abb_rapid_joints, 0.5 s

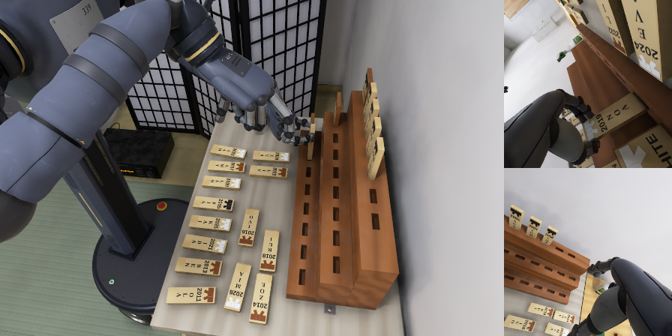R joints 90 37 -69 114 -118 98 -111, 540 -102 1205, 0 -1 -100, 100 0 0, 96, tips 15 -12 123, 24 105 124, 6 106 125, -10 40 67, -21 39 59. L joints -3 29 -23 102 -28 0 -35, 574 202 928, 98 20 -7, -20 98 1, 30, tips 14 -25 124, 24 -70 125, 6 -70 125, -10 -43 56, -22 -42 51. Torso joints 786. Base. Camera 708 -489 1585, -27 60 -76, 93 36 -5
T_ROB_R: MoveAbsJ [90.5,37.3,-69.2,113.5,-117.6,97.8,-111.0], vmax, fine, tool0;
T_ROB_R: g_MoveTo 96.0;
T_ROB_R: Set_thumb [15.0,-12.3,123.0];
T_ROB_R: Set_index [23.7,105.4,124.3];
T_ROB_R: Set_middle [6.1,106.3,125.3];
T_ROB_R: Set_ring [-10.2,40.3,66.7];
T_ROB_R: Set_little [-21.1,38.8,59.4];
T_ROB_L: MoveAbsJ [-2.9,29.3,-22.6,101.7,-27.8,-0.2,-35.3], vmax, fine, tool0;
T_ROB_L: g_MoveTo 30.0;
T_ROB_L: Set_thumb [14.5,-25.3,123.7];
T_ROB_L: Set_index [23.7,-70.3,125.2];
T_ROB_L: Set_middle [6.0,-70.3,124.6];
T_ROB_L: Set_ring [-10.1,-43.0,55.8];
T_ROB_L: Set_little [-22.1,-42.2,50.8];
Set_torso [786.1];
Set_base [0.0,0.0,0.0];

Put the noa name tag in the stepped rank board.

T_ROB_R: Set_thumb [14.9,-12.0,123.1];
T_ROB_R: Set_index [23.8,105.4,124.3];
T_ROB_R: Set_middle [5.4,106.3,125.3];
T_ROB_R: Set_ring [-10.2,40.4,66.2];
T_ROB_R: Set_little [-20.8,38.8,59.4];
T_ROB_L: MoveAbsJ [-3.6,27.3,-21.4,99.3,-28.6,2.4,-36.3], vmax, fine, tool0;
T_ROB_L: g_MoveTo 15.4;
T_ROB_L: Set_thumb [17.1,-53.3,113.7];
T_ROB_L: Set_index [21.8,-54.8,121.0];
T_ROB_L: Set_middle [5.5,-57.3,120.2];
T_ROB_L: Set_ring [-10.4,-42.4,56.0];
T_ROB_L: Set_little [-21.7,-42.2,50.7];
Set_base [0.0,-0.1,0.0];
